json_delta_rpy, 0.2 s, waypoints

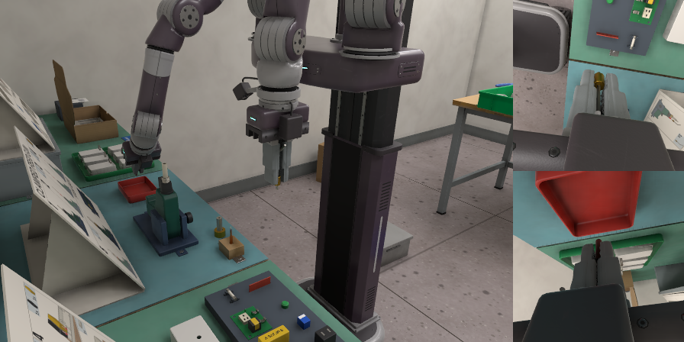R 463 -282 87, -1 -64 -77, 100 -1 0, 6. L 383 300 267, 0 -1 -100, 100 0 0, 11. Base. Camera 757 818 553, -50 -77 -40, -84 54 0

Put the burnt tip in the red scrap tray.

{"right": {"position": {"x": 0.7, "y": -0.8, "z": -2.9}, "grip": 0.00}, "left": {"position": {"x": 0.1, "y": -0.3, "z": 0.1}, "grip": 0.00}, "base": {"forward": 0.0, "left": 0.1, "turn_left": 0.0}}
